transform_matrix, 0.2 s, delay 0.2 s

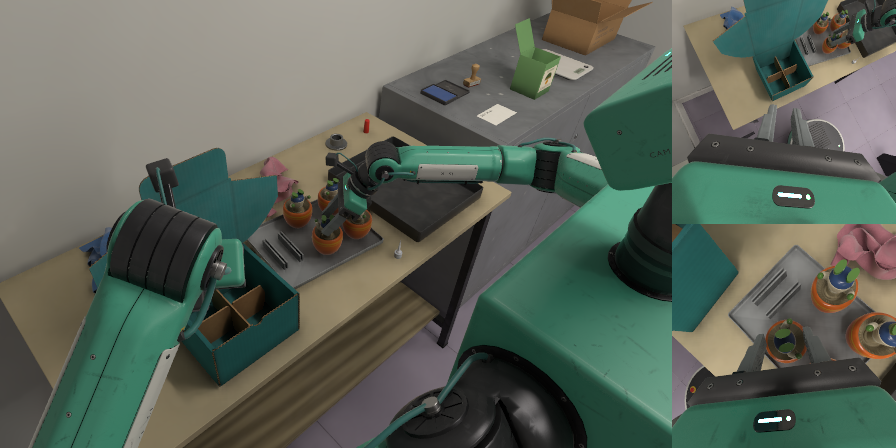R 671 -142 105, 36 41 -84, 75 -66 -1, 55. L 430 296 433, 47 -33 -82, -56 -83 1, 22. Base. Camera 31 467 906, 52 -52 -68, -68 -74 4
right matrix: 0.558 0.749 0.357 0.671 0.625 -0.662 0.413 -0.142 0.546 -0.008 -0.838 0.105; gripper: 0.055
left matrix: 0.677 -0.563 0.475 0.430 -0.456 -0.827 -0.329 0.296 0.578 0.006 -0.816 0.433; gripper: 0.022
base: 0.000 0.000 0.000

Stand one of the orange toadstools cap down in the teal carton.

right matrix: 0.554 0.749 0.363 0.672 0.625 -0.663 0.413 -0.141 0.550 -0.002 -0.835 0.098
left matrix: 0.677 -0.563 0.475 0.430 -0.456 -0.827 -0.330 0.296 0.578 0.006 -0.816 0.433
base: 0.000 0.000 0.001
